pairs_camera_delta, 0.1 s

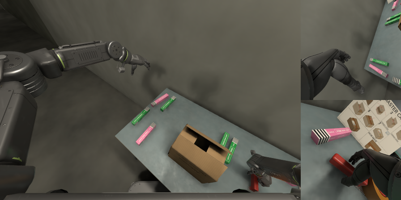R 621 456 659, 0 64 77, 86 39 -32, 50, tips 13 8 105, 20 71 105, 5 71 105, -8 34 55, -18 33 50. L -56 -164 627, 5 38 92, -94 34 -9, 81, tips 12 11 103, 17 -89 104, 3 -90 106, -11 -90 102, -24 -87 86. Base. Head 0 50. Camera 837, 0 -64 -77

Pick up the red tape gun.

R: position x=+0 y=+5 z=+5 rotation rx=+0.0 ry=+0.1 rz=-0.1 grip=-1 thumb thumb_x=+0 thumb_y=+0 thumb_z=+0 index index_x=+0 index_y=+0 index_z=+0 middle middle_x=+0 middle_y=-1 middle_z=+0 ring ring_x=+0 ring_y=+0 ring_z=+0 little little_x=+0 little_y=-1 little_z=+0 | L: position x=+0 y=+0 z=+0 thumb thumb_x=+0 thumb_y=+1 thumb_z=+0 index index_x=+0 index_y=+0 index_z=+0 middle middle_x=+0 middle_y=+0 middle_z=+0 ring ring_x=-1 ring_y=+0 ring_z=+0 little little_x=+0 little_y=-1 little_z=-1 | base forward=+0 left=+0 turn_left=+0.0
